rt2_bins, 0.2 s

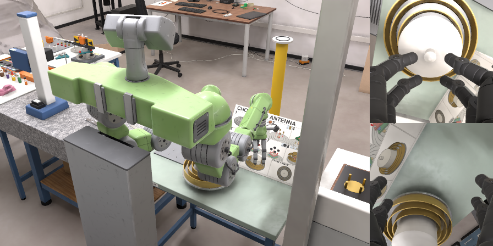R 640 -104 181, 0 0 -100, -79 -62 0, 122, tips 19 -69 147, 18 69 147, -18 69 147, -18 -69 147. L 558 89 201, 0 0 -100, 92 39 0, 36, tips 18 25 146, 18 -27 146, -18 -21 145, -18 21 145. Base. Camera -641 -668 1139, 69 52 -50, 59 -81 -2

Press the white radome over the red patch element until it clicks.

0 128 128 128 128 128 128 8 128 128 128 128 128 128 128 128 128 128 128 128 123 158 128 128 128 128 176 128 129 128 128 129 128 128 127 129 128 129 129 128 128 128
